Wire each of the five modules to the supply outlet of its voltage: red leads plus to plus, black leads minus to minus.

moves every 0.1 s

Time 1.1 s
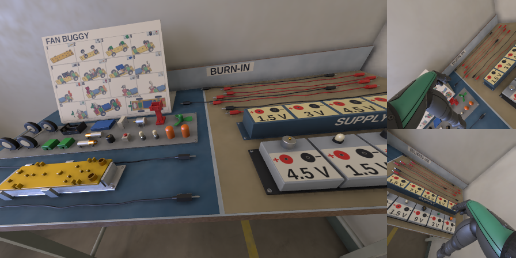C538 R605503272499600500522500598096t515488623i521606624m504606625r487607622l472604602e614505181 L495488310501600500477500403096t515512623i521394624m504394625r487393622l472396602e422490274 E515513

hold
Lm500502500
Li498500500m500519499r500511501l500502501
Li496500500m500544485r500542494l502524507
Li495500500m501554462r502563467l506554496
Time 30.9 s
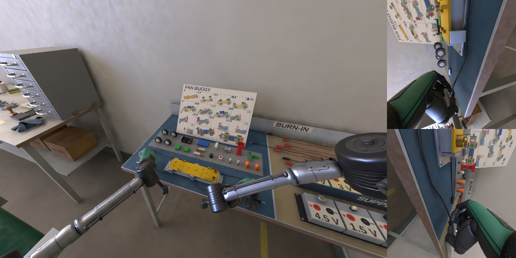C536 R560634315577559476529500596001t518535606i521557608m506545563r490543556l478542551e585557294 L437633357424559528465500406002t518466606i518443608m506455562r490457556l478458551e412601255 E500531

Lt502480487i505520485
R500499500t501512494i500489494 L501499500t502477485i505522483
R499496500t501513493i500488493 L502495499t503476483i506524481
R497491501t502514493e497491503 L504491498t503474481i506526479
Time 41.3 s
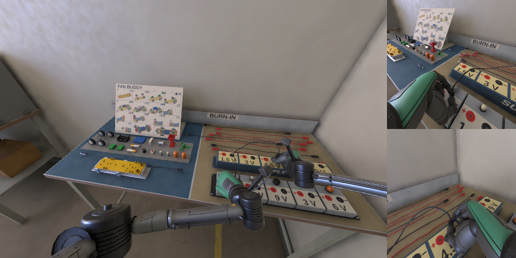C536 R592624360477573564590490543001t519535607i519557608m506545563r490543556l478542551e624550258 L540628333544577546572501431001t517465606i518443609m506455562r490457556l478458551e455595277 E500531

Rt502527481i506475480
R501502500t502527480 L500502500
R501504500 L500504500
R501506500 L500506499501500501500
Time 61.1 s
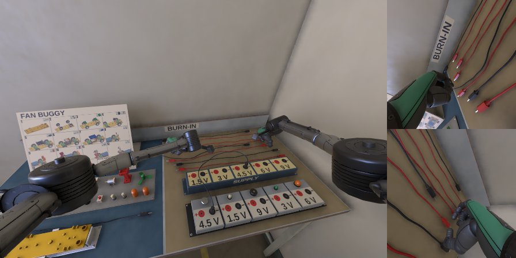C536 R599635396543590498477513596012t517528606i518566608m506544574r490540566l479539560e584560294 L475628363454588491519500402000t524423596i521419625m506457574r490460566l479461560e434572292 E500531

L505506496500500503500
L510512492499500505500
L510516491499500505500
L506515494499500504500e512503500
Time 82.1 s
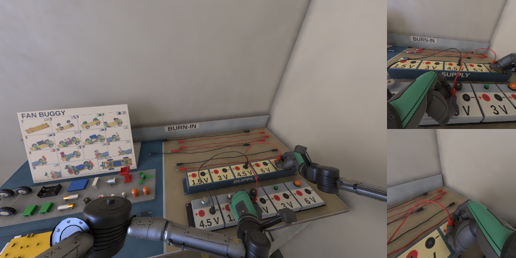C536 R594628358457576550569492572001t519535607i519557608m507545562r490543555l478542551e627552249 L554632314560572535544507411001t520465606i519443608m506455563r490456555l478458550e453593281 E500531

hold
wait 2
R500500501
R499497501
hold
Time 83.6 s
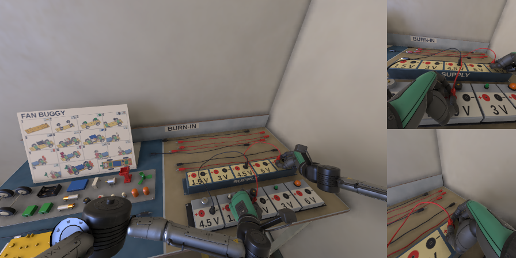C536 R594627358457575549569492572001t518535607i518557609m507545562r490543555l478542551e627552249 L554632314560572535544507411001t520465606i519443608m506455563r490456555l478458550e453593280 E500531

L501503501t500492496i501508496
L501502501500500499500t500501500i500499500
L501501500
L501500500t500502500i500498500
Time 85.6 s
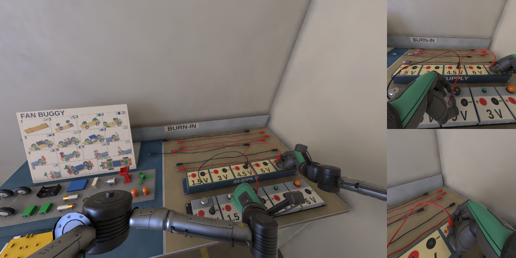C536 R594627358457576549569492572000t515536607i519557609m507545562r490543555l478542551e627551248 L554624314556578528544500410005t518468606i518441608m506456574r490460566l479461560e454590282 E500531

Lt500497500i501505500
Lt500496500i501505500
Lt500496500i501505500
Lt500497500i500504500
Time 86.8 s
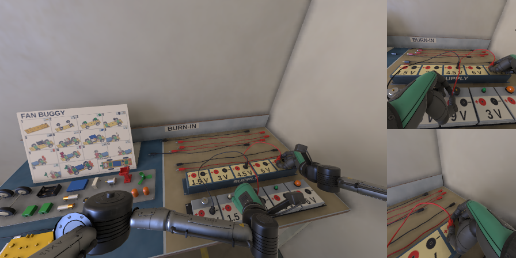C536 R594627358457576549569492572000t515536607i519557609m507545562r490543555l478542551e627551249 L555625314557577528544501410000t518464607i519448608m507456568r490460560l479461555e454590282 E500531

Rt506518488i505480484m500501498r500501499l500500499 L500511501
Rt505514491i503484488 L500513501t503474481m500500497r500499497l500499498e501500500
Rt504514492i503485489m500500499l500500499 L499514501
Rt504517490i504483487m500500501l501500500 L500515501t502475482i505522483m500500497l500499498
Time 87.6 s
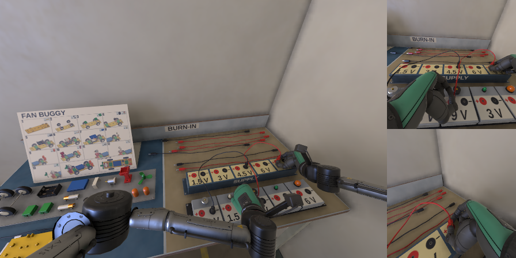C536 R594627358457576549569492572001t518535607i518557609m507546562r490543556l478542550e627552249 L555626314558576529544501410000t520461605i520451605m507455563r490459556l478459551e454590283 E500531

hold
hold
L502509502t501480487i503516489m500500501r500500501l500500501
L502504502t500491495i501503497m500500502r500500503l500500503
L502502502t498507500i498487502m500500506r500502508l501502506
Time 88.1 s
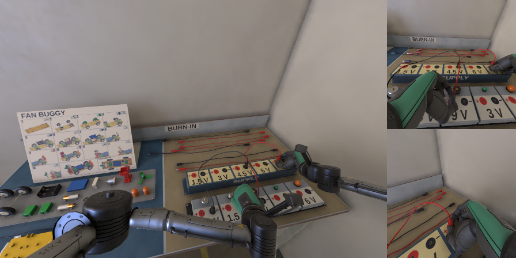C536 R594627358457576549569492572001t518535607i519557609m507546562r490543556l478542551e627551249 L555625314557577528544501410000t520461605i520451605m507455564r490458557l478458552e454590283 E500531

Rt504525482i506476480 L502501501t498512502i498482503m499500508r500501506
Rt504521486i505479484m500500499r500501499l500500499 L500500501t498514504i497481504r500501503l500501503
Rt503517489i504483487m500500498r499501498 L497499499t499508502i498490502m500501505r500500502l500500502
Rt502514492i503486490m500500499 L495498498t500502500i499498500
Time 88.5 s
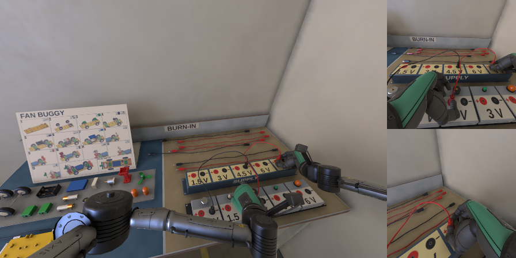C536 R594627358457576549569492572001t518535607i518557609m507546561r490544555l477542550e627551248 L554626314556578528544501410016t517474607i518431608m506455572r490459563l478460557e454590282 E500531

Rt502513493i503487491r499500500l501500500 L495498498m500501502r500500502l500500502
Rm500500501r500500501 L497499498
Li500501500r500501501
Rt502513492 Lr500501501l501501501
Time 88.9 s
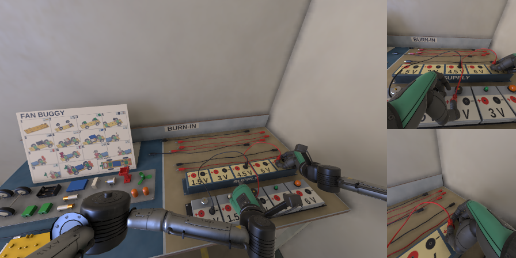C536 R594627358457576549569492572002t518534607i518556608m507546562r490544555l478542550e627551248 L553625313556578528544501410014t518474607i517432608m506457574r490460566l479461560e453590282 E500531

hold
Rl500500501
hold
L500499500t500498500i500503500
L505497502t500495500i501505500
L509495504i501505500
L508496504i501505500e508502497
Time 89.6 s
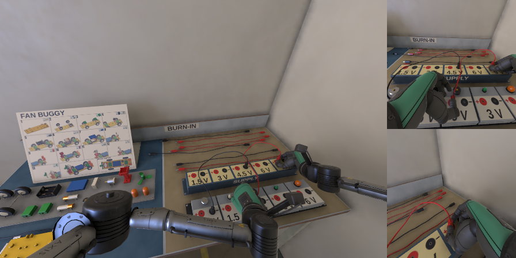C536 R594627358457576549569492572002t518534607i518556608m507546562r490544556l477542551e627551248 L555624314556578528544500410008t518470607i518437608m506457574r490460566l479461560e454590282 E500531

L503498502i500505500
Lt500498500i500505500
Lt500497500i500505500
Lt500497500i501505500
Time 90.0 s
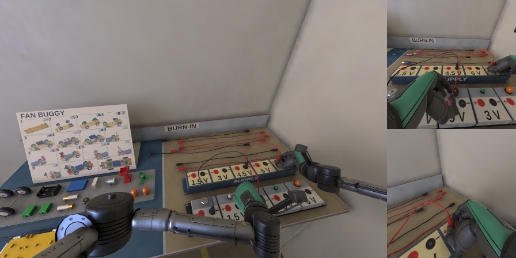C536 R594627358457576549569492572002t518534607i518556608m507546562r490544556l477542551e627551248 L556624315556578528544500410003t518468607i518442608m506457574r490460566l479461560e455591282 E500531

Lt500497500i501505500
Lt500497500i501505500
Lt500497499
Lt500497499i501505498
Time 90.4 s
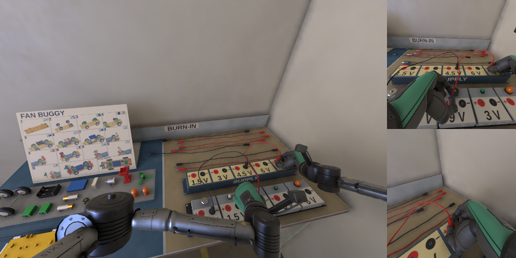C536 R594627358457576549569492572002t519534607i518556608m507546562r490544556l477542551e627551248 L556624315556578528544501410000t518463607i520448608m506457574r490460566l479461560e455591282 E500531

Lt500496499
L499500499t500495499i500504498
L498501498t500496497i500505497e499506495
L498502498t501487492i502513491m500500498r500499498l500500498
L498503499t502480487i504518486m500500497r500500497
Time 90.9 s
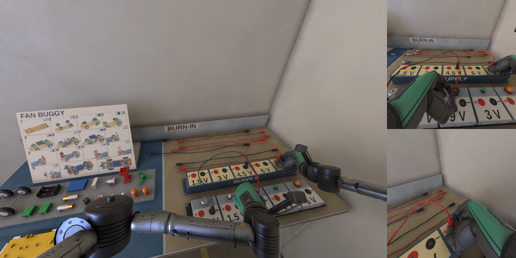C536 R594627358457576549569492572002t519534607i518556608m507546562r490544556l477542551e627551248 L555624314556578528544500410000t518463606i519449608m506457573r490460565l479461559e455592280 E500531

Rt501515492i503486491m500499501 L498505500t503479486i505519485m500500497r500500497l501500497
Rt501514493i503487492 L499507500t503477484i505520483m500500497r500500497
L499509499i505521483m500500497r500500497l501499497
L498510499t503479487i505519486m500500497r500500497
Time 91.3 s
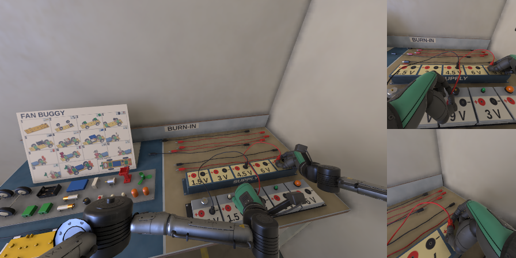C536 R594627358457576549569492572001t518534607i518557608m507545563r490544556l477542551e627551249 L555625314557577528544501410000t518461604i520450605m506456569r491460562l479461556e455593280 E500531

Rt501516490i503485489 L498512499t502482491i503516490m500500497r500500497l500500498
Rt502519488i504482487 L498513500t502485493i503514493m500500497l500500498
Rt502521486i505480485 L498514500t501488495i502512495m500499498r499499499
Rt503524484i505478483 L499514501t500491497i501509497l500499499
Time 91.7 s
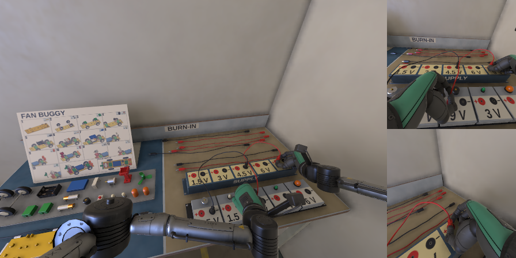C536 R594627358457576549569492572001t518535607i519557609m507545563r490544556l477542551e627552249 L555625314557577529544501410000t518461603i520450605m506456566r490460559l479460553e454593280 E500531

Rt503526481i505476480 Lt500494499i501506499m500500501l500499501
Rt504527480i507475479 Lt499496501i500503501m500501502r500499502
Ri506475479 Lt500497501m500501503l500501502
Lm500500503r500500503l500501502
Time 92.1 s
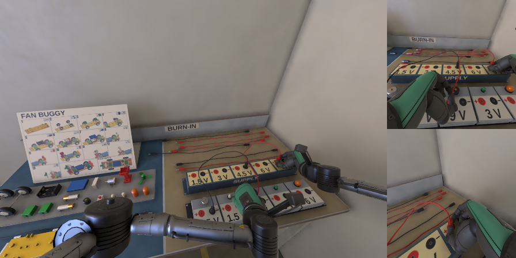C536 R594627358457576549569492572001t518535607i518557609m507545563r490544556l477542551e627551249 L555626315557577528544501410000t518462604i520450605m506457567r490459560l479460554e455593280 E500531

Rt503525482i506477481 Lm500500503
Rt502521486i504480485m500501499r500500499l501500499 Ll501500501
Rt502517489i504483488m500501498r500501498l500500498 L498507499t500498501i500501501r500500501l501500501
Rt501513492i503487491r500500499l500500499 L498502499t499504502i499493502m500500502r500500502l500500502
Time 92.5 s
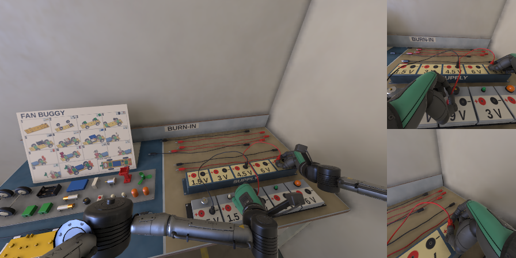C536 R594627358457576549569492572001t518535607i518557609m507546561r490544554l477542549e627551248 L555626314557577528544501410000t518462605i520449606m506457570r490459563l479460557e455593280 E500531

L498499499t499510503i498485502m500500502r500500502l500501502
Rm500500501r500500501l501500501 L498498499t499511502i498484502m500500502r500500502l500501502
L499496499m500500502r500500502l500500502
L498497499i499496500m500500502
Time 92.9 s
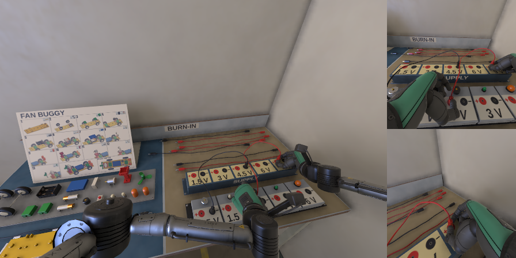C536 R594627358457576549569492572002t518534607i518557608m507546562r490544555l478542550e627551248 L555625314556578528544500410013t517473607i518433608m506457573r490459565l478461559e454593280 E500531

L496498499r500501501
L495498498l501500500
L496499498
hold
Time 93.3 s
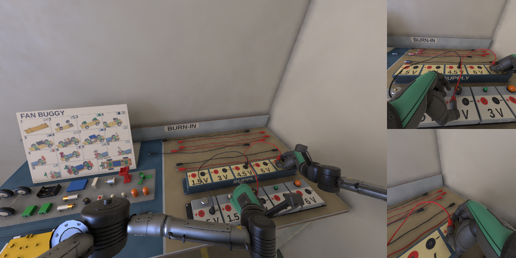C536 R594627358457576549569492572002t518534607i518557608m507546562r490544555l478542550e627551248 L553625313556578528544501410014t517474607i517433608m506457574r490460566l479461560e453593280 E500531

Lt500500499
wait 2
Rt500510495i502491494
R500500500t500503499i500497499
Rt500499500i500501500
R500499500t500498500
R500498500t500498500i500502500
R500497500t500497500i500503500
Rt500494500i499507500m500499502r500499502l500499501
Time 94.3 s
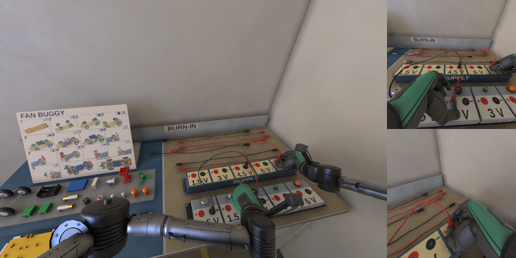C536 R594627358457576549569492572006t518531607i518559609m507546562r490544555l478542550e627551248 L553625313556578528544501410014t518473606i517433608m506457574r490460566l479461559e453593280 E500531

Rt500494499i499509499m500499506r500497506l501498505
R500499500t499497499m500500507r500499504l500499503
Rm500500506r500498506l501498505
Rm500499505r500499505l500500503
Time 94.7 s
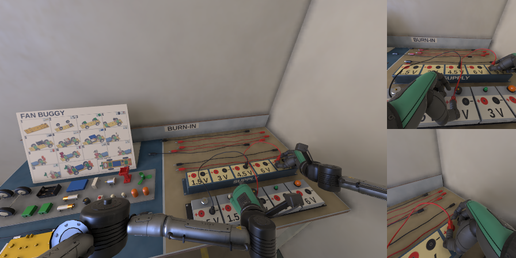C536 R594626358457576549569492572015t517526606i517568608m507545569r490541561l478540555e627551248 L553625313556578528544501410014t518473606i517433608m506457574r490460566l479461559e453593280 E500531

Rm500499504l500500503
Rm500499503r500500502l500500502
hold
R499498500499500500500t500503500i500497500m500500501r500500501l501499502
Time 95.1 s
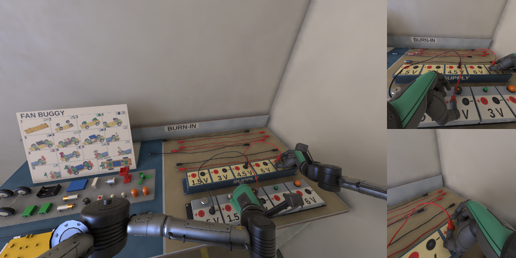C536 R594626358457576549569492572014t517526606i517568608m507543574r490541565l478540558e627551248 L553625313556578528544501410014t518473606i517433608m506457574r490460566l479461559e453593280 E500531

R499488501496500502500t500505500i500495500
R498479501493500504500
R498482500494500503500i501495500
Ri501495500
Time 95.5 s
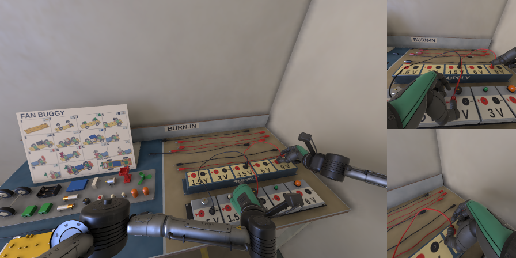C536 R593620358454578544569500572006t517531606i518562608m507544574r490541566l479539560e628549247 L553625313556578528544501410014t518473606i517433608m506457574r490460566l479461559e453593280 E500531

R500499500t500501500i500495500
Rt500502500i500495500
Rt500503500i500495500
Rt501504500i501495500
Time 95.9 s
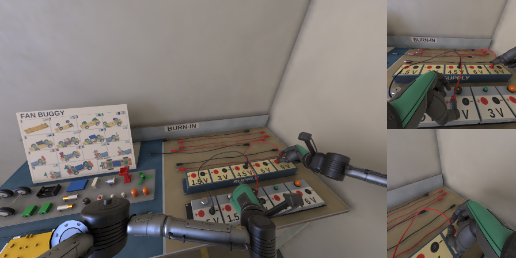C536 R593620358454578543569500573001t517534606i519556608m507544574r490541566l479539560e628549247 L553625313556578528544501410014t518473606i517433608m506457574r490460566l479461559e453593280 E500531

Ri501495500
Rt500503500
Rt500503500i501495499
Rt500503500i501495498
Rt500504500
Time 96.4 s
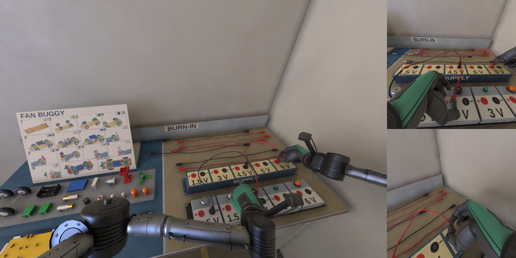C536 R593620358454578543569500573000t518537607i520551609m507544574r490541566l479539560e628549247 L553625313556578528544501410014t518473606i517433608m506457574r490460566l479461559e453593280 E500531

R500501499t500500499i500499499
R500502499t501510494i501490493m500500499r500500499l500500499
R501503499t502518488i503483486m500500497r500500497l500500497
R501504500t503524483i505478481l501500497
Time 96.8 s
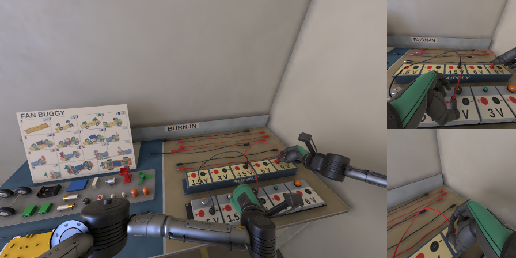C536 R593621358454578544569500573000t518538606i520550607m507544572r490541564l479539558e628549247 L553625313556578528544501410014t518473606i517433608m506457574r490460566l479461559e453593280 E500531

R501505500t503524483m500500497r500500497l501501497
R500507500m500500497r500500497l501501498 L500500500
R501508499m500500497l500500498
R501510499m500500497r500500497l500500498
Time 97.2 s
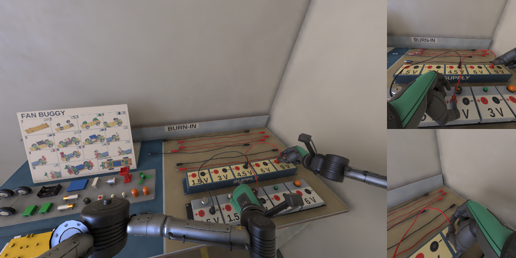C536 R593621358454577544569500573000t518539606i520549607m507544569r490540561l479540555e628549247 L553625313556578528544501410014t518473606i517433608m506457574r490460566l479461559e453593280 E500531

R502510499m500500497l500500498
R501511499m500500497r500501497l500501498
R501511500m500500497l500501498
Rr500501498
Rm500501498l500501499
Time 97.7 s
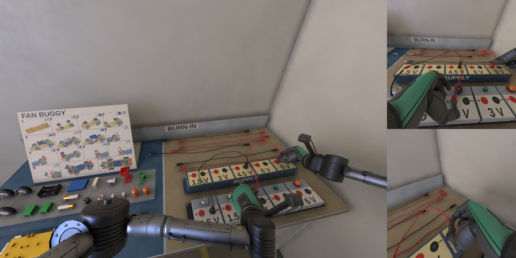C536 R594621359454577544569499573000t518539606i520549607m507544564r490541557l478541552e628549248 L553625313556578528544501410014t518473606i517433608m506457574r490460566l479461559e453593280 E500531

Rr500501499l500501499
hold
R501510499i505480483
R501507499t502516490i503488489m500500502r500500501l500499501
R501503499t501502498i500504498m500500504r500499506l500499503
R501501499t500489501i498516501m500498508r500499505l501497506
